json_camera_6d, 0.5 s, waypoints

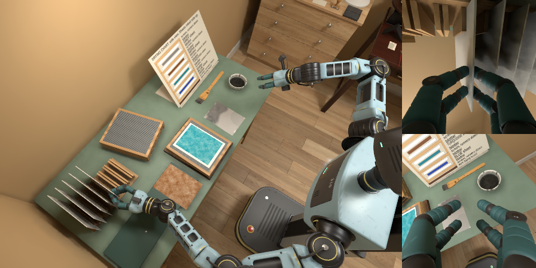R 282 -236 1032, -56 -4 83, 79 -32 52, 24, tips 18 -20 131, 19 20 131, -19 20 131, -19 -20 131. L -338 236 901, -96 -24 17, -29 85 -44, 0, tips 18 7 130, 19 -6 130, -19 -7 130, -19 6 131. Base. Camera 1853, 4 -45 -89
{"right": {"position": [0.282, -0.236, 1.032], "rotation": [-0.246, -0.945, -0.214, 0.792, -0.324, 0.518], "gripper": 0.024, "thumb": [0.018, -0.020, 0.131], "index": [0.019, 0.020, 0.131], "middle": [-0.019, 0.020, 0.131], "ring": [-0.019, -0.020, 0.131]}, "left": {"position": [-0.338, 0.236, 0.901], "rotation": [0.036, 0.475, 0.879, -0.292, 0.847, -0.445], "gripper": 0.000, "thumb": [0.018, 0.007, 0.130], "index": [0.019, -0.006, 0.130], "middle": [-0.019, -0.007, 0.130], "ring": [-0.019, 0.006, 0.131]}, "base": [0.000, 0.000, 0.000]}

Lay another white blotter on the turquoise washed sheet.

{"right": {"position": [0.282, -0.236, 1.033], "rotation": [-0.246, -0.945, -0.214, 0.792, -0.323, 0.518], "gripper": 0.024, "thumb": [0.018, -0.020, 0.131], "index": [0.019, 0.020, 0.131], "middle": [-0.019, 0.020, 0.131], "ring": [-0.019, -0.020, 0.131]}, "left": {"position": [-0.313, 0.229, 0.855], "rotation": [0.031, 0.490, 0.871, -0.499, 0.763, -0.411], "gripper": 0.000, "thumb": [0.018, -0.008, 0.122], "index": [0.019, 0.014, 0.118], "middle": [-0.019, 0.015, 0.117], "ring": [-0.019, -0.016, 0.117]}, "base": [0.000, 0.000, 0.000]}
